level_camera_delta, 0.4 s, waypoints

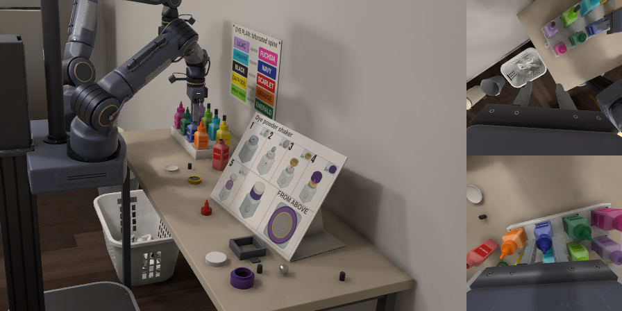R -112 612 1993, 0 100 0, -25 0 97, 30. L -233 430 2225, 0 100 0, -21 0 -98, 49. Base. Camera 1582, 2 36 93, 100 -6 0

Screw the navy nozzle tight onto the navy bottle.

R500503499500500501470 L501500500500501501500 B500500500
